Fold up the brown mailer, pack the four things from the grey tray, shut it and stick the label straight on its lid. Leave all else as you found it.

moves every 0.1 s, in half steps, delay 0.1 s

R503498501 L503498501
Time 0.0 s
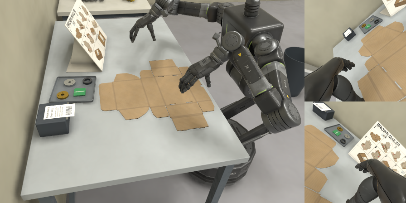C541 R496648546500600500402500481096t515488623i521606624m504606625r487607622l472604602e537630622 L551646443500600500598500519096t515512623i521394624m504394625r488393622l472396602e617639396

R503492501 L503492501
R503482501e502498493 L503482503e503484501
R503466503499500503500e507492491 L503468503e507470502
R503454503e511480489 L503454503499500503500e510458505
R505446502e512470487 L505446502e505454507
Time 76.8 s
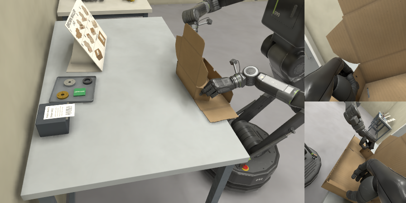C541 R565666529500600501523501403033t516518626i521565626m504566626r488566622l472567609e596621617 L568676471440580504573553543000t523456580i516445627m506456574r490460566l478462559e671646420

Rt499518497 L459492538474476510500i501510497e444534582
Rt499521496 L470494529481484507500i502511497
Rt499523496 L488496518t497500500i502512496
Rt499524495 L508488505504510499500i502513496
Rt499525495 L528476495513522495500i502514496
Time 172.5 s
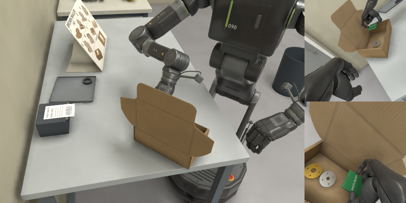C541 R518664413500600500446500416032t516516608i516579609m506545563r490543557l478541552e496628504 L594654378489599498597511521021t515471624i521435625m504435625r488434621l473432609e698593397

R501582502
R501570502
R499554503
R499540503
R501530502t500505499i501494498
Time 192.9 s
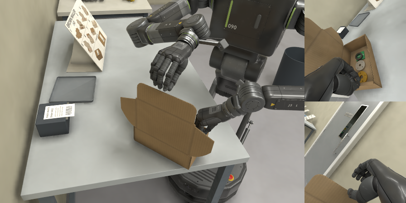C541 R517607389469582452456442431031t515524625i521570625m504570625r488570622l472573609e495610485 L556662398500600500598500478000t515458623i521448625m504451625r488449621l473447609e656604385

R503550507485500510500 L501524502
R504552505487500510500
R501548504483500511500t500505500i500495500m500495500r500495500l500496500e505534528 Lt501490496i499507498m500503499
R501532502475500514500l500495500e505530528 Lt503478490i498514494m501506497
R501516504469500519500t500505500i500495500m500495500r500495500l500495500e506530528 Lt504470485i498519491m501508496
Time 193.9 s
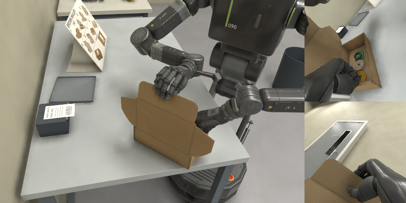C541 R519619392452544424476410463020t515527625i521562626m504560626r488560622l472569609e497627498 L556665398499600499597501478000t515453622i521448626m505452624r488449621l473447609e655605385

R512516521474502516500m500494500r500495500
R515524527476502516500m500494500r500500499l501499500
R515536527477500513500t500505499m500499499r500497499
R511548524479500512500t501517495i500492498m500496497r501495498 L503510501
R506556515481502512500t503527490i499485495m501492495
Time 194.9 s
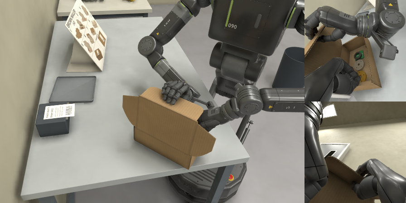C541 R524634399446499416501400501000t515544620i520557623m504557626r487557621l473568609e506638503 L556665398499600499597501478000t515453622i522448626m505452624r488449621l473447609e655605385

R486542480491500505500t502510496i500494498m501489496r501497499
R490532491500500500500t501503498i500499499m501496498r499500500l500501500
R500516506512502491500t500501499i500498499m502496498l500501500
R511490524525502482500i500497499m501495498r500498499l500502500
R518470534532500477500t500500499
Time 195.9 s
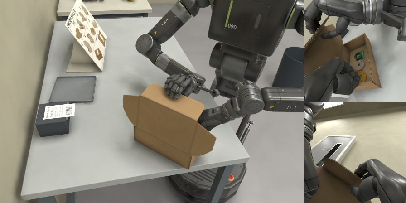C541 R527630405448524418487403479021t515532623i520568625m504568625r487566621l473574609e502637509 L556661397498600502598502482000t515454621i521445625m504446624r487442622l472440610e658604385

R464456578526500479500t500493501i500503500m500502500l500500501e449458567 L523452487517466515500t500524503i500488500m500486501r500488499
R447466579525498475500t500494501i500500501l500499500e445448579 L527460487518460519500i500490500m500491499r500493499l501492499
R437480563522496474500i500498501e448438580 L529464487521456520500m500496499r500497500
R426492546519492471500e450426586 L528468485521456520500
R418500538517492467500i500499500e457418588 L528468483522456519500
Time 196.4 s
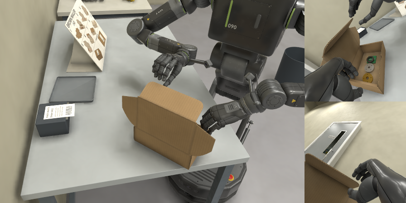C541 R516624421457548424471413461031t515524624i521570626m504570625r487571621l473573609e492627524 L562652394482598513598516514033t515477624i521430625m504429625r487429621l472427609e670603387

R417504535517492466500e464412589 L528468483521456520500
R415504535519492465500 L528468483523454521500
R422504530517494466500 L524470484522456519500
R429504521515496466500i500499500r500497500l500497500 L515470479522456517500t500496500i500503500m500504500r500504500l500503500
R442504505512500465500t500506499i500496499m500499500 L503470469520454514500t500494499i500502500m500502499
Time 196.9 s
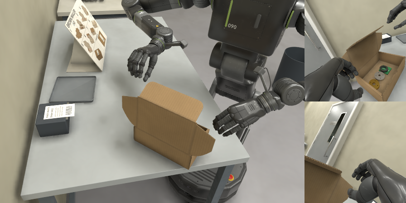C541 R497626429479569430451431447031t515524624i521570626m504570625r487571621l473573609e484606545 L567644390460589520581525552034t515478624i521429625m504429625r487429622l472427609e684606392

R455502490510504464500t500501500i500498500r500500501l500499500 L488472459521452511500t500499500i500500501m500501500r500501500l500501500
R465502477507508463500t500503500i500498500r500499500l500499500 L478472455523452508500t500498500i500501500m500501500r500501500l500501500
R471502470507510463500t501511497i500494498m500497499 L475474452523452508500t501488497i500507498m500504499
R473502470506510461500t500499500i500499500m500501500r500499500 L473474453523452508500t500501500i500501500m499500500
R476502471506510461500i500502501m500499501 L473474453523452508500t501493498i500505499m500502499e449520490
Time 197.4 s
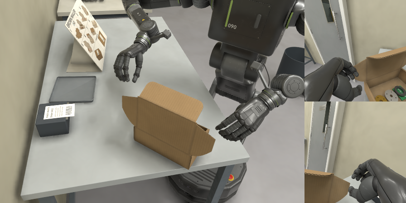C541 R487628426499577436430454446019t516532623i521564624m504568624r487568621l473570609e482600546 L563637380445582516551518584019t516468623i521435624m504434625r487432622l472430609e682612394

R474502472507510463500t499494502i500504501 L474472454521452509500t499506502i500498501m500499501
R476502471507510463500 L474470454520452507500
R474502472507510463500 L474472456520452507500
R476504471505510464500e493492466 L477476462517460506500
R474502472505510464500 L488486479510476505500
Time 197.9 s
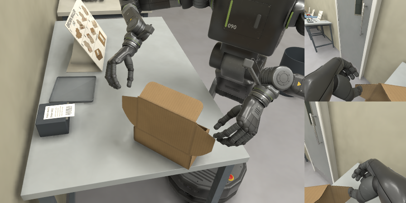C541 R481629418520577440415484451026t515527624i521567625m504567626r487568622l473570609e481600538 L555630368434575506512503599025t515473624i521433625m504433625r487432622l472430609e668617391

R480502476505508468500
hold
R499498498
R501496502
R501496502500500500500 L503498501
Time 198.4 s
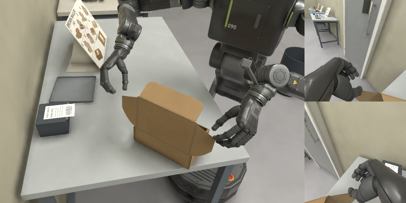C541 R478629414531574441411500454026t515527624i521567625m504567626r487568622l473570609e480599533 L554629366433574503505500600026t515473624i521433625m504433625r487432622l472430609e664617391

hold
L502498499
hold
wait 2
R504498500 L504496500
hold
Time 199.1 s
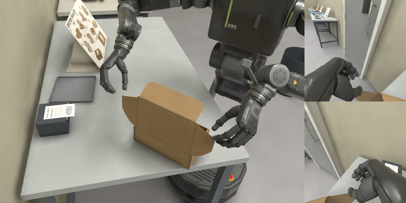C541 R478629414531574441411500454026t515527624i521567625m504567626r487568622l473570609e480599533 L554629366433574503505500600026t515473624i521433625m504433625r487432622l472430609e664617391

hold
hold
hold
R514512497 L495514508
R526526494498500501500 L488530518498500501500
R533538491497500503500 L481540522
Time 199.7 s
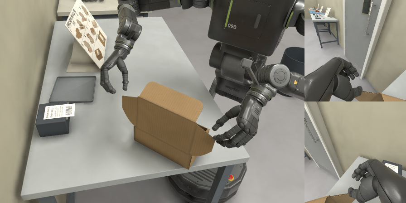C541 R479630414531574441411500454026t515527624i521567625m504567626r487568622l473570609e480599533 L554630366433574503505500600026t515473624i521433625m504433625r487432622l472430609e664618391

R533536491 L481538522497500503500
R533536491496500501500 L483538522497500503500e489522511
R531534492496500501500 L485536523497500503500e491520510
R522522496 L491522514
L498508505
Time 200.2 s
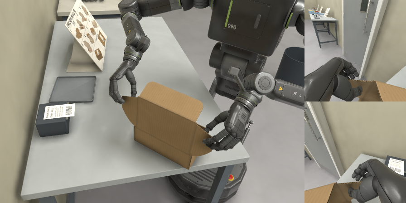C541 R487640411530573439411498454026t515527625i521567625m504567626r487568622l473570609e481606530 L549640371432573502505502600026t515473624i521433625m504433625r487432622l472430609e660624394

R503498501
Rt500504500i500498500m500496500r500497500l500497500 Lt500497500i500502500m500503500r500503500l500503500
Rt500506500i500496500m500494500r500495500l500495500 Lt500494500i500505500m500505500r500505500l500505500
Ri500496500m500494500r500495500l500495500 Lm500505500r500505500l500505500
Rt500505500i500496500m500494500r500494500l500495500 Lt500495500i500505500m500506500r500505500l500505500
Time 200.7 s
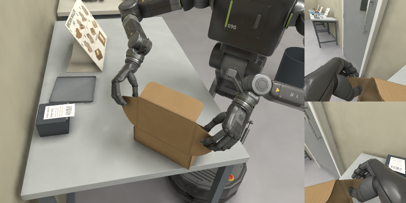C541 R487641411530573439411497454020t515530625i521565625m504564626r487566622l472567609e482607530 L549641372432573502505502600021t515471624i521435625m504435626r487434622l472432609e660625394

Rt500505500i500496500m500494500r500494500l500495500 Lt500496500i500505500m500506500r500506500l500505500
Rt500500499i500496500m500494499r500500499l500495500 Lt500498500i500505500m500506500r500500499l500505500
Rt500499499i500495500m500494499l500495500 Lt500501500i500505500m500506500r500499499l500505500
Ri500495500m499495500l500495500 Li500505500m500506500l500505500
Ri500495500m499498500l500495500 Li500505500m500505500l500505500
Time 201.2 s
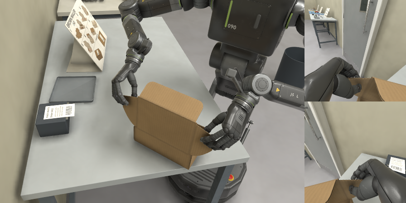C541 R487641411530573439411497454010t515532624i521559625m504555625r487563621l472559609e482607530 L549641372432573502505502600009t515467625i521443626m504444626r487437621l472440609e660625394

Ri500495500m500501500l500495500 Lt500498500i500504500m500501499l500506500
Ri500495500r500501501 Lt502485496i499505498m500503498r500501500l500506500
Rt501506499i500497499m500497499l500496500 Lt503474490i499510495m501506496r500502499
Rt502518494i499492496m500492497r501498500 Lt504471487i499512493m501509495r501503499
Rt503528488i499488493m501489495r501495499 L503498501t504472487i499511494m501512494r501504499
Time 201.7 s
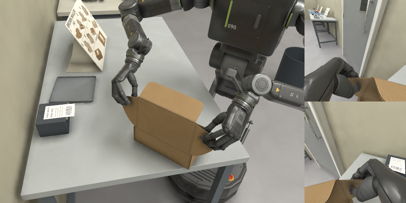C541 R487641411530573439411497454006t515533624i521552625m504555626r487564622l472552609e482607530 L548641372432573502505502600001t515464624i520450624m504446626r487437621l472449609e660625394

R503498501500504500500t503524490i499491495 L503496501500498500500t504472487i499512494
R507498506500516500500t503525489i499490495m501489495r500496499 L505498507500484500500i499514494m501513494l500501500
R510498509500530500500t504526488i499488494m500488494 L506498510500470500500t504472487r500503499
R511498513499538498500t504527488i500486494m500487494l500498500 L508498514501460502500i498514493m500513493
R511498513499542498500r500497499 L508496514501460502500i494511494
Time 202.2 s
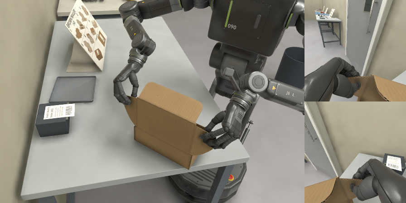C541 R488641412524573436407497463000t514538623i518550623m504553626r488560621l472550609e482609529 L549641372432573495496503600000t515462623i526452624m506447626r488439621l472450609e657627395

R511500513499540498500e509524469 L508498516501460502500
R512500515498538501500e510520466 L509498518500462500500t505471486
R516500519498532501500t506529487 L511500524501466502500
R521502522498528501500 L512500525499472503500
R528504521498522501500 L510502532499480503500e473512513
